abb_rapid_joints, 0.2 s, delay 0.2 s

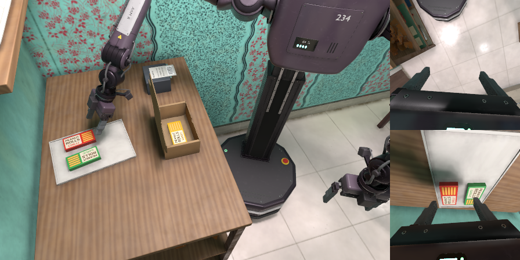R joints 42 105 -86 91 -20 -9 126, 340 -707 898, 37 -38 -85, 71 70 0, 80. L joints 86 38 -97 95 -80 -4 147, 484 165 937, 0 0 -100, 0 100 0, 110. Torso joints 790. Base. Camera 885 -239 1684, -60 -10 -79, -19 98 3
T_ROB_R: MoveAbsJ [41.8,104.6,-86.2,90.6,-20.3,-9.0,126.2], vmax, fine, tool0;
T_ROB_R: g_MoveTo 80.0;
T_ROB_L: MoveAbsJ [85.9,38.3,-97.3,95.1,-80.4,-4.1,146.6], vmax, fine, tool0;
T_ROB_L: g_MoveTo 110.0;
Set_torso [789.6];
Set_base [0.0,0.0,0.0];

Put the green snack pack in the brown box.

T_ROB_R: MoveAbsJ [45.8,89.6,-76.8,76.9,-33.6,-14.3,127.2], vmax, fine, tool0;
T_ROB_L: MoveAbsJ [85.9,38.5,-97.3,95.3,-80.4,-4.1,146.7], vmax, fine, tool0;
Set_base [0.2,0.0,0.0];
